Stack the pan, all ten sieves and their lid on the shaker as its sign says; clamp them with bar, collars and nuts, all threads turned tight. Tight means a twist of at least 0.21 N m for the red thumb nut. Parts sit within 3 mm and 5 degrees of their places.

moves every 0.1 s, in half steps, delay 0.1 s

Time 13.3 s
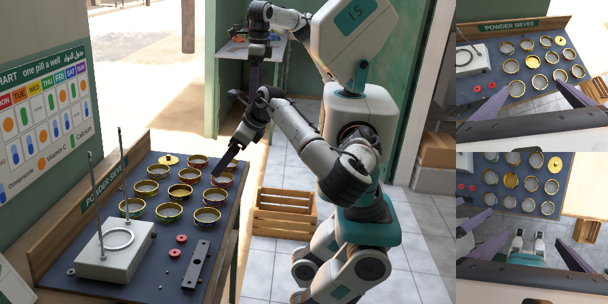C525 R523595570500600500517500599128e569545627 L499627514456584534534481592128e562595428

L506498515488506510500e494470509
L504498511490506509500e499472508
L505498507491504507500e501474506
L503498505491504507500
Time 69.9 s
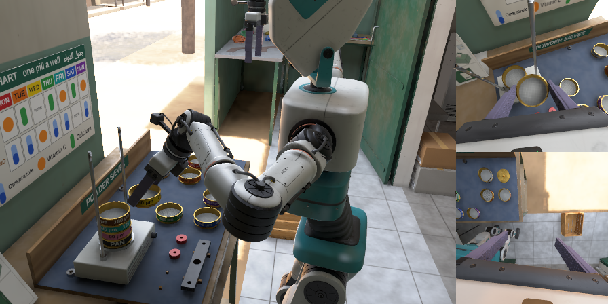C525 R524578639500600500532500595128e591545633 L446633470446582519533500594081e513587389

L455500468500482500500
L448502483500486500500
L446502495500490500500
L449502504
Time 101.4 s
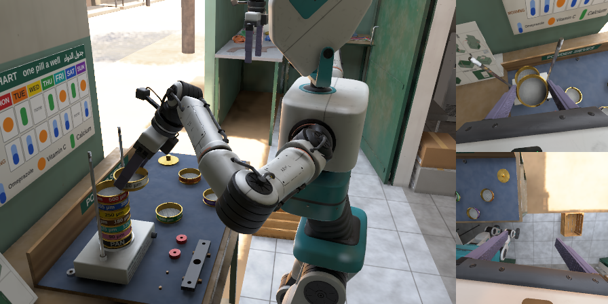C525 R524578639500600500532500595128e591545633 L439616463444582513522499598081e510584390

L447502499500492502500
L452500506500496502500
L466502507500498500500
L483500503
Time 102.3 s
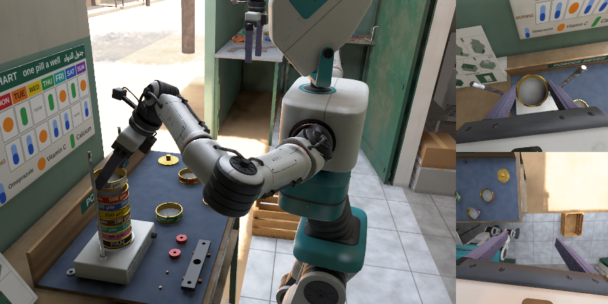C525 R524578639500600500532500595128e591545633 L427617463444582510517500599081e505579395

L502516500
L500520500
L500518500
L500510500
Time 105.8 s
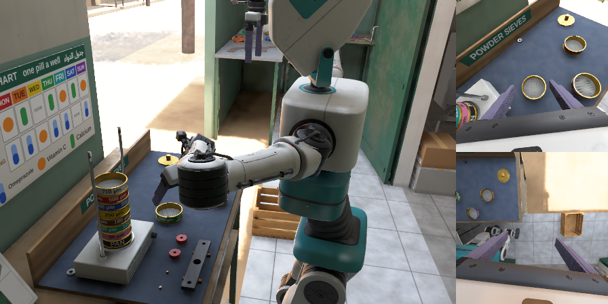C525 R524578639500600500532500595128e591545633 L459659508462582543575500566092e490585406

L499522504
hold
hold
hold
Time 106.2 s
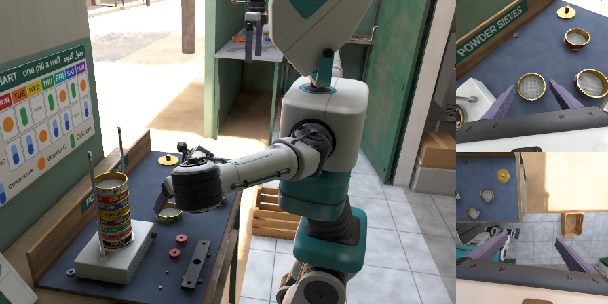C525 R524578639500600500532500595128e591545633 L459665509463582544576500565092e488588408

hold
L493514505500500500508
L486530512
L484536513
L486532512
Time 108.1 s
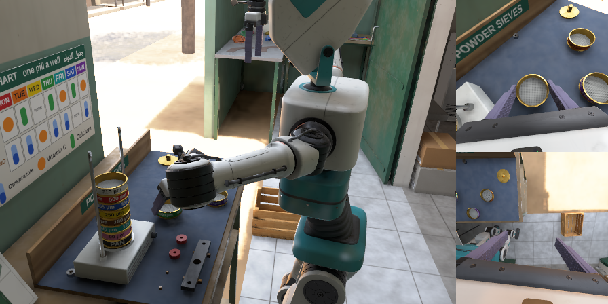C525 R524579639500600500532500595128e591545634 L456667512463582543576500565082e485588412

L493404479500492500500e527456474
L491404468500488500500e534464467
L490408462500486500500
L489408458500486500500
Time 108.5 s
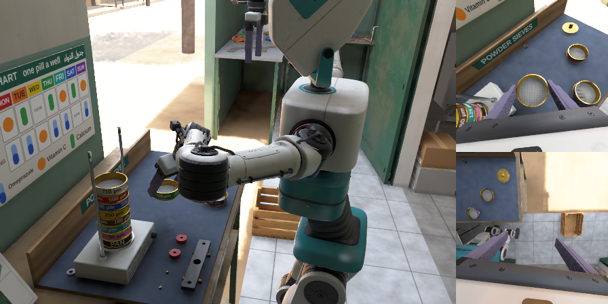C525 R524578639500600500532500595128e591545633 L455647506459582541571500570082e491581406

L487408455500484500500
L485408455500482500500
L484412451500482500500
L483418442500480500500
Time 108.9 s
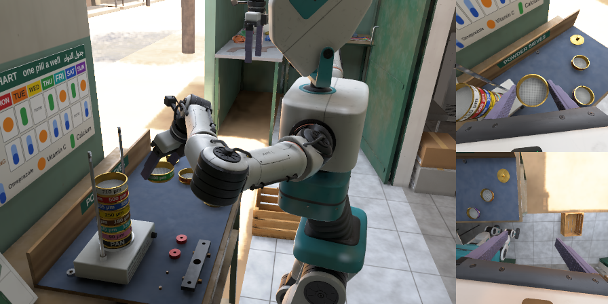C525 R524578639500600500532500595128e591545633 L452629498456582537564500577082e499577400

L483430430500474500500e532490479
L483444420498470500500e530500477
L481462418498470500500e528510478
L483480422500470500500e526518480
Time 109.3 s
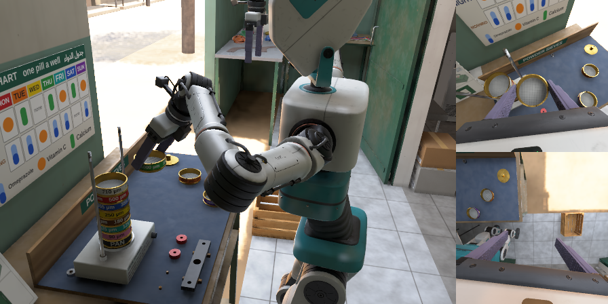C525 R524578639500600500532500595128e591545633 L449613483450582528549500587082e505577395

L481492430500472500500
L476496437498476500500
L466498450498478500500
L457500464500482500500
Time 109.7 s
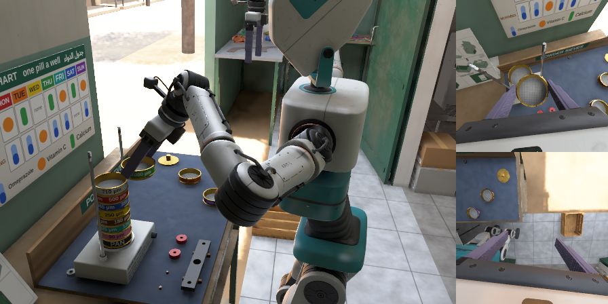C525 R524578639500600500532500595128e591545633 L444610466445582516528500596082e510581391

L451500478500486502500
L447502491500490502500
L449502502500492500500
L454502507500494500500
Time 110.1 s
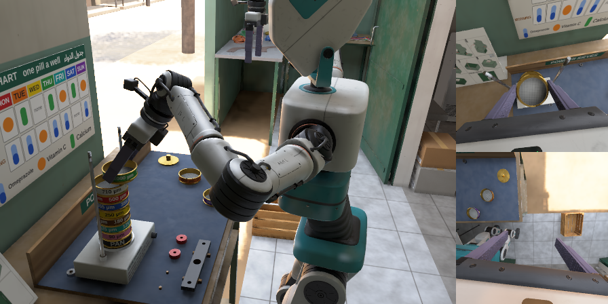C525 R524578639500600500532500595128e591545633 L433611462444582511519500598082e508580393

L467500505
L486500502
hold
hold
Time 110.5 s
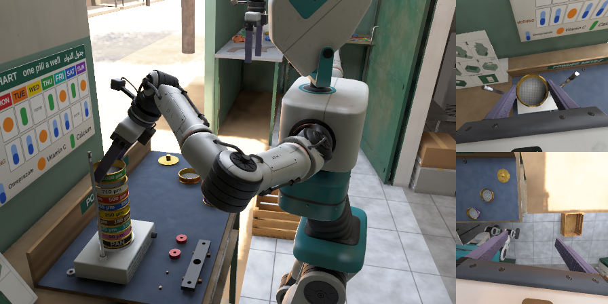C525 R524578639500600500532500595128e591545633 L427611463444582510517500599082e504577395

hold
hold
L500508500
L502516502
L502520502
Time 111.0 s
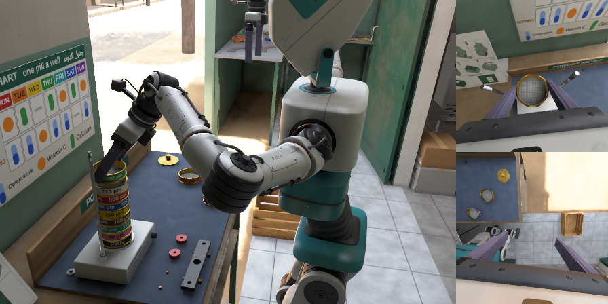C525 R524578639500600500532500595128e591545633 L428612463444582510517500599082e504578395

L500518500
L500510498
hold
L500500500
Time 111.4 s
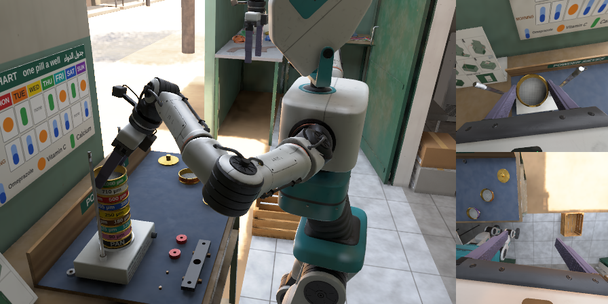C525 R524578639500600500532500595128e591545633 L428615463444582510517500599082e504579395

hold
L500500500500500500510
hold
hold
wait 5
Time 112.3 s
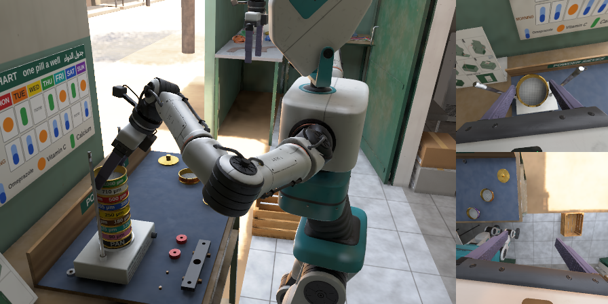C525 R524578639500600500532500595128e591545633 L428615463444582510517500599092e504579395

L502498500
L512482498
L527464496
L539462494
L546472492498502500500
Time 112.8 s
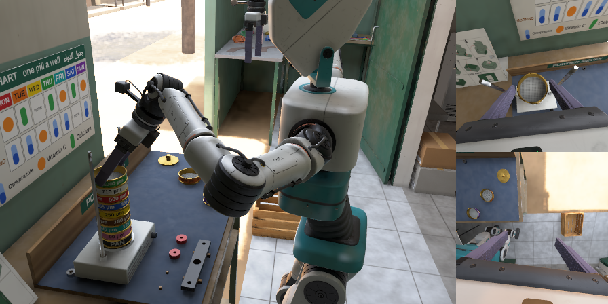C525 R524578639500600500532500595128e591545633 L429613463443582510517500599092e505579394

L551484496498508500500
L552492505500512500500
L545498524500516500500
L533502542500520498500e502490500
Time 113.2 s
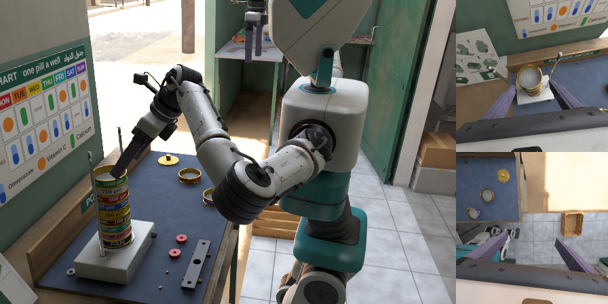C525 R524578639500600500532500595128e591545633 L441607462444582512522500598092e509581391

L523506559500524498500
L517506570500526500500
L515512580500528500500
L511518589500530500500
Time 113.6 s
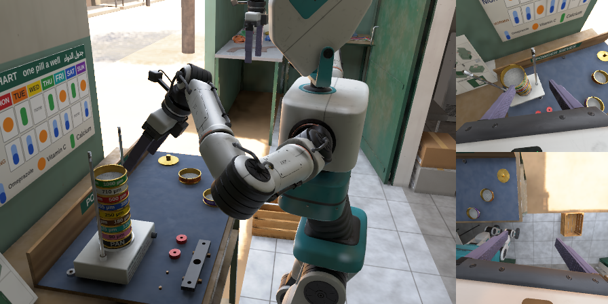C525 R524578639500600500532500595128e591545633 L447608474447582522538500592092e508578393

L508530597500530498500
L504544598502528498500e459476540
L499556593502526500500e459482542
L498562587502522500500e456490547
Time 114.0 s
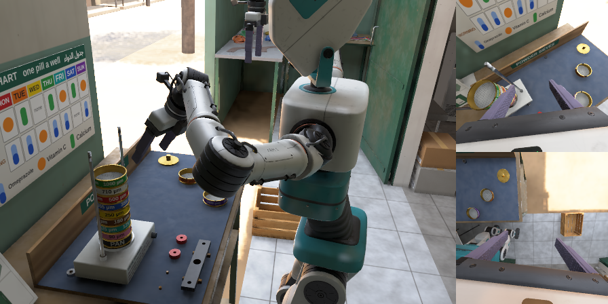C525 R524578639500600500532500595128e591545633 L449614494453582532557500582092e499572401

L509568581502514500500
L522568575502508502500
L543566568500500502500
L559562559500492500500
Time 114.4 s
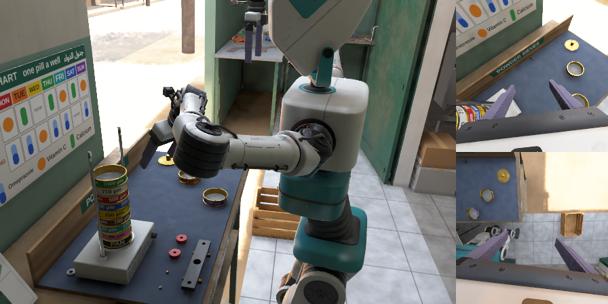C525 R524578639500600500532500595128e591545633 L451629512457582538566500575092e489571412

L571556550502484500500e458488580
L578552542502480500500e460486595
L585546535500478500500
L588544531500476498500
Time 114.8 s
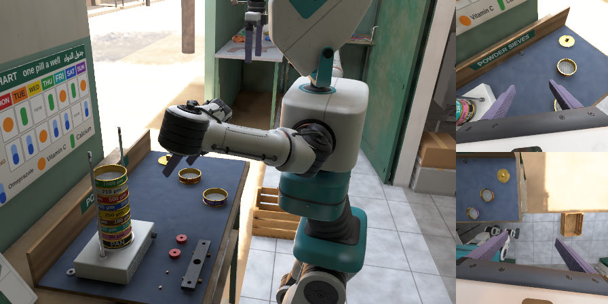C525 R524578639500600500532500595128e591545633 L463640523454582534560500580092e479568430

L588544531500476498500
L588546531500476500500
L582552528500476500500e501526652
L571560524502480498500
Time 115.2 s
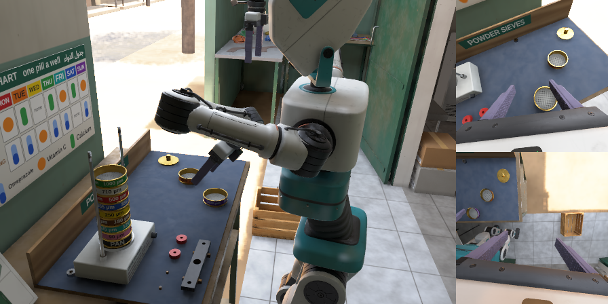C525 R524578639500600500532500595128e591545633 L485651530448582524543501590092e473570461

L542562515502488498500
L517556509500494500500
L504534503
hold
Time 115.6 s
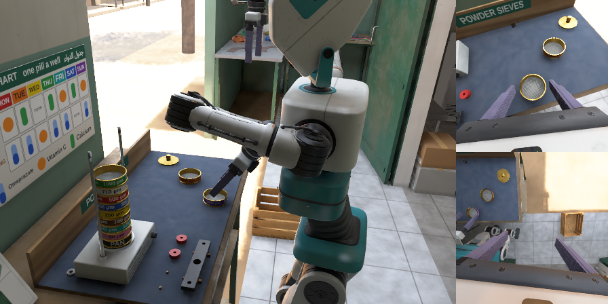C525 R524578639500600500532500595128e591545633 L495662534446582519534500594092e475580482

L500500500
hold
L498502502500500498508
L489516502
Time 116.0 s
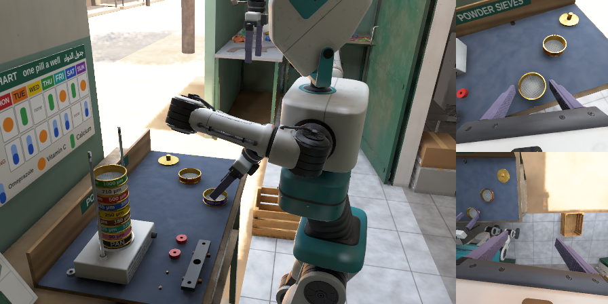C525 R524578639500600500532500595128e591545633 L495665534445582519533500594092e475581482

L481530505
L481534507e498514500
L483532505e498510500
L489518502
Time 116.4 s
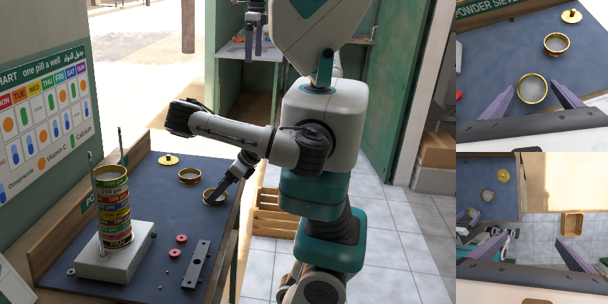C525 R524578639500600500532500595128e591545633 L492671535446582519533500594100e474583481

hold
L500500500
hold
L500500500500500500460
L500500500500500500460
L500500500500500500460
hold
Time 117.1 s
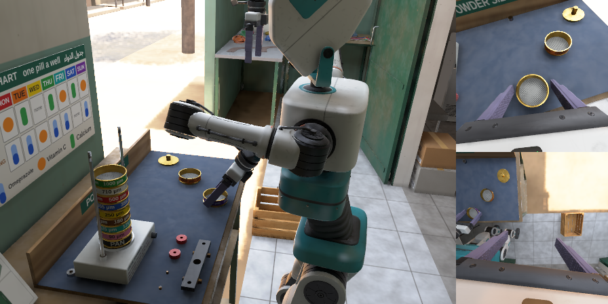C525 R524578639500600500532500595128e591545633 L490673536446582519533500594100e474584481

hold
L500500500500500500460
L500496500500500500490
L500470500500500500490
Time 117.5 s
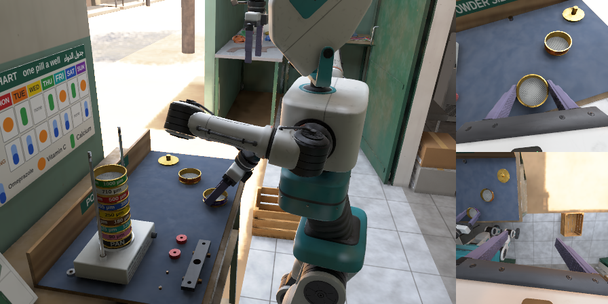C525 R524578639500600500532500595128e591545633 L490673536446582519533500594081e474584481

L496440497500500500490
L484420489500502500500
L469412481500504500500e500434429
L449418467500506502500e500438401
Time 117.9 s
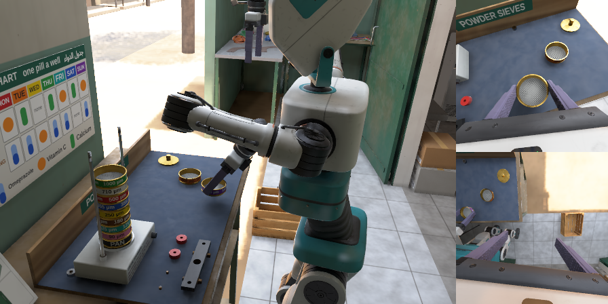C525 R524578639500600500532500595128e591545633 L489662535446582519534500594081e474577475

L434430456500506502500e503456377
L427438451500508500500e512470366
L425442451500508500500e522478368
L427440449500508500500
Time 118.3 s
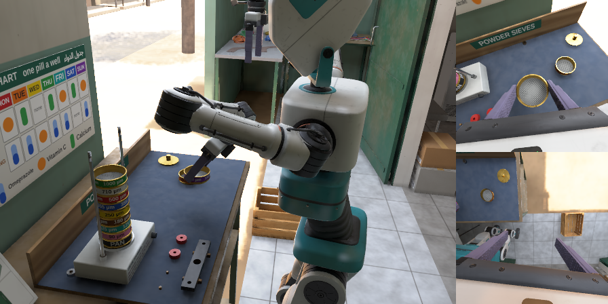C525 R524578639500600500532500595128e591545633 L476646526448582522539500592081e475566450

L432436446500508502500
L439432441500508502500
L448432436500508502500
L456430434500510500500
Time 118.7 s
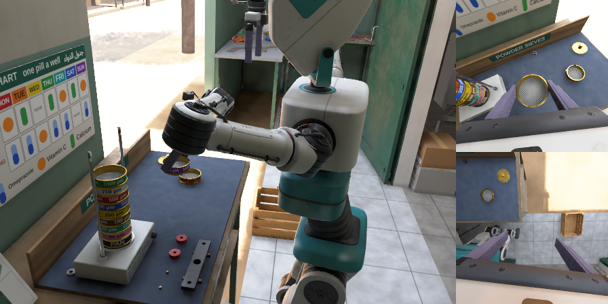C525 R524578639500600500532500595128e591545633 L460630512449582526545499589081e483566423

L463428431498510500500
L470430426498506502500
L475434421e553518440
L476442413500496502500e554520446
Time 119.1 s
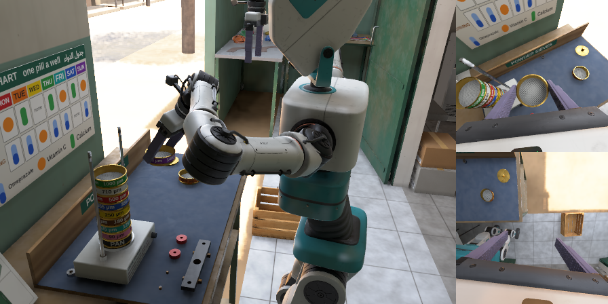C525 R524578639500600500532500595128e591545633 L452615497451582529551500586081e495570405

L477454407498488500500
L479470407498480500500
L480482413498474500500
L478490423500472500500
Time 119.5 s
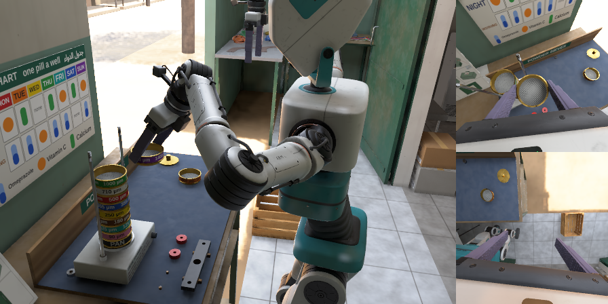C525 R524578639500600500532500595128e591545633 L448606477448582524542500591081e506576395

L474494435500474500500
L464498449498478500500
L453500464498480502500
L447502479500484502500
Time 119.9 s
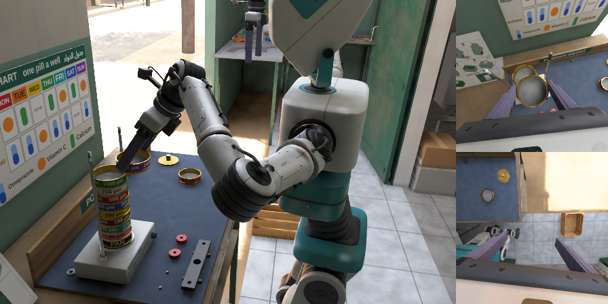C525 R524578639500600500532500595128e591545633 L441605464445582514525500597081e509579392

L444502493500490500500
L447502503500494500500e479480519
L454502507500496502500e483480517
L475500504
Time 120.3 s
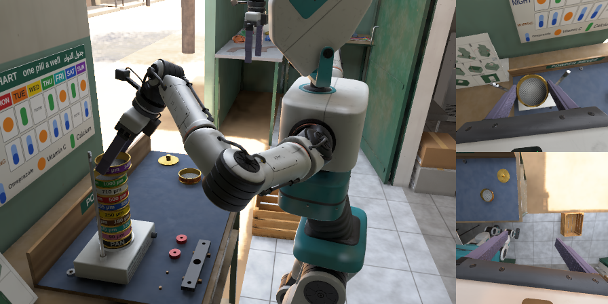C525 R524578639500600500532500595128e591545633 L430606462444582510517500598081e505577395

hold
hold
hold
L500508502
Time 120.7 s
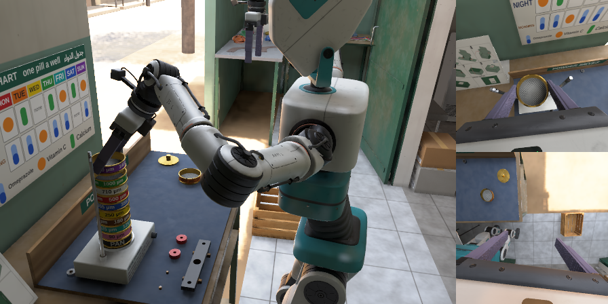C525 R524578639500600500532500595128e591545633 L428606463443582510517500599081e504575396

L500516502
L500518500
L500516500
L500512500
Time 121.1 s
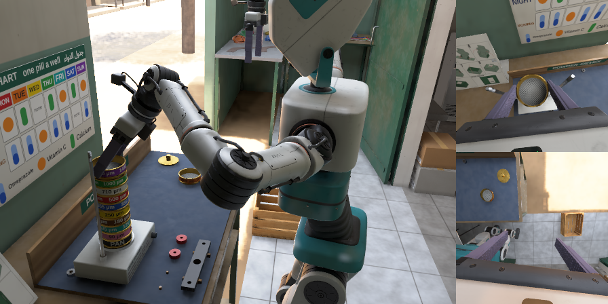C525 R524578639500600500532500595128e591545633 L427609463443582510517500599081e504576396

hold
hold
L500500500500498500511
hold
L502500500500500500500
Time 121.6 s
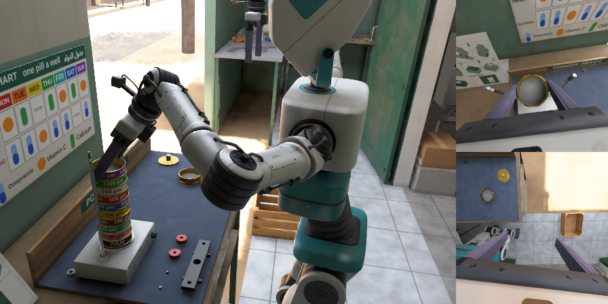C525 R524578639500600500532500595128e591545633 L427610463443582509516500599081e504577396

hold
L500500500
hold
L502496500
L512482498
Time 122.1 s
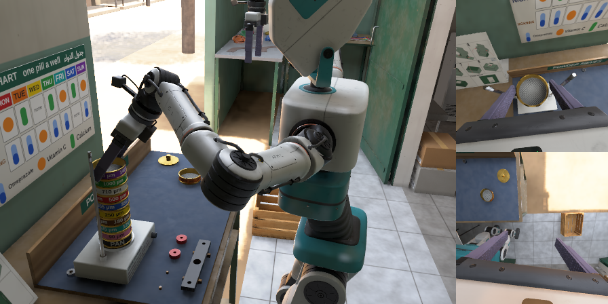C525 R524578639500600500532500595128e591545633 L428610463443582509516500599092e504577396

L525466496
L537464494500502500500
L546470493500504500500
L552482494500506500500
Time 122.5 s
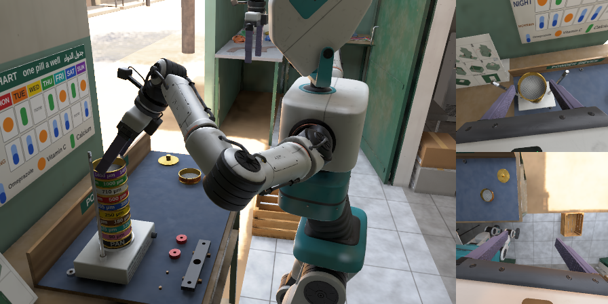C525 R524578639500600500532500595128e591545633 L433604462443582510517500599092e505576395

L552492503500510500500
L543500521500516498500
L534502540500520498500
L525504555498522500500
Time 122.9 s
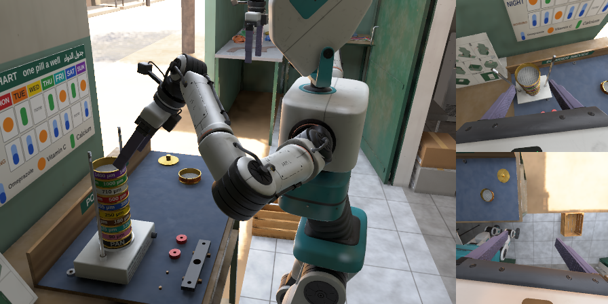C525 R524578639500600500532500595128e591545633 L443601463444582514525500597092e509579392

L519506566500524500500e487476514
L517510578500526498500e481472519
L516512586500528500500
L519524592500524500500
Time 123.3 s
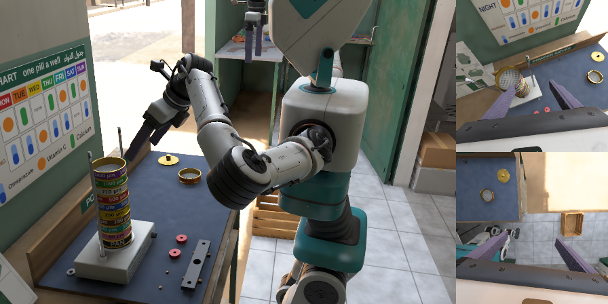C525 R524578639500600500532500595128e591545633 L448603477448582524541500591092e506574395

L520534597502520500500
L523542595502516500500
L523548591500510500500e457472554
L522554587500506500500e455472563
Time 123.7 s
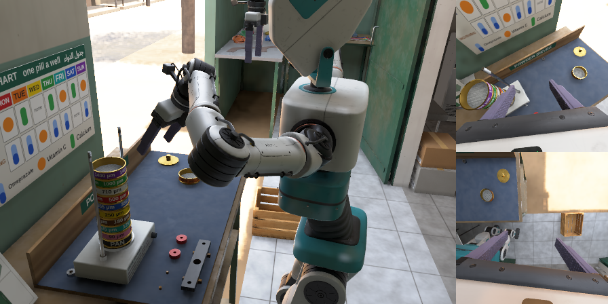C525 R524578639500600500532500595128e591545633 L452609496452582531554500584092e497569404

L522556587502504500500e454478569
L522556585502504498500e455484576
L522556585500504500500
L522556585502504500500
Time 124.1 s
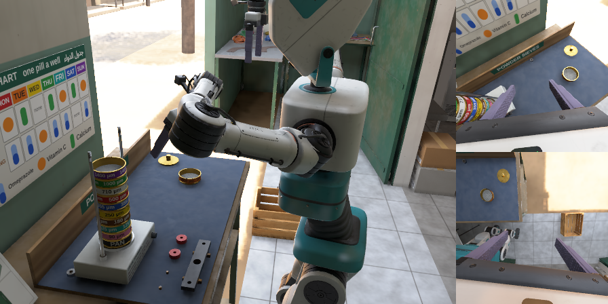C525 R524578639500600500532500595128e591545633 L457622517453582533558500582092e486563420

L522558585502504500500
L522558585500504500500e466506596
L522556585500504500500e473510599
L522554585502504500500e479518598
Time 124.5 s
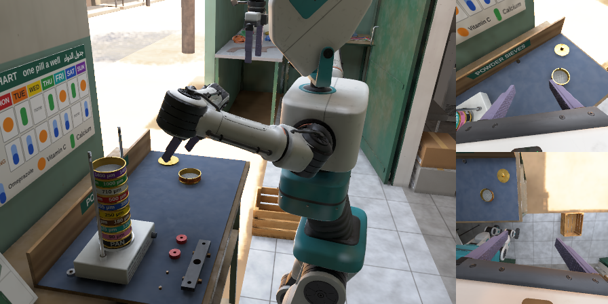C525 R524578639500600500532500595128e591545633 L462635536454582534560501580092e478564441

L522556585502504500500e484526597
L522556585502504500500e490532596
L523558583e496536595
L518564576500504500500e500542585
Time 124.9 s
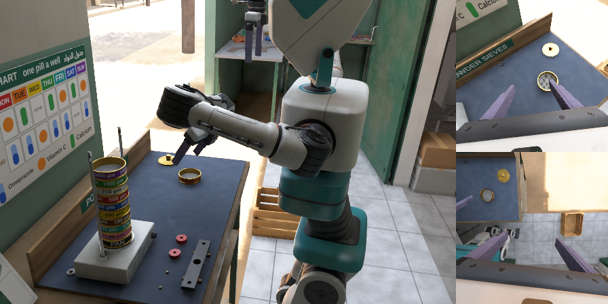C525 R524578639500600500532500595128e591545633 L467647554455582535562500579092e474569463

L513568565e502546571
L505564541e502542547
L499554520
L497532506
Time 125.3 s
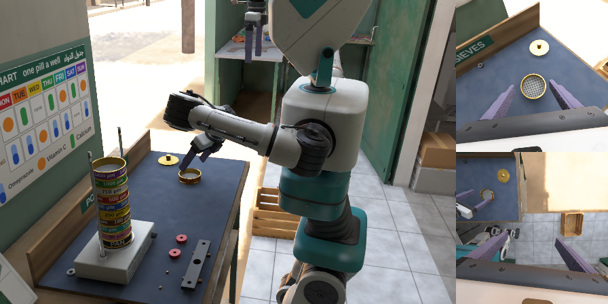C525 R524578639500600500532500595128e591545633 L470661568456582536563501578092e474578479

hold
hold
hold
L491516505500500500508
